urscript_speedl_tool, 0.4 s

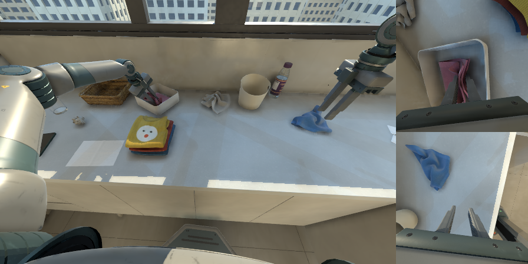R 490 323 396, 0 100 0, -10 0 -100, 40. L -275 487 719, 24 91 34, -51 42 -75, 22. Base. Head 6 48. Camera 527, 0 74 67, 100 0 0

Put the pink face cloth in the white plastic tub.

speedl(in_tool([0.000, 0.000, 0.000, 0.00, 0.00, 0.00]), a=5) # right
rq_move(176) # right
speedl(in_tool([0.001, 0.010, -0.006, -0.23, -0.01, 0.00]), a=5) # left
rq_move(200) # left
set_base([0.000, 0.000, 0.000])
set_head([0.00, 0.00])
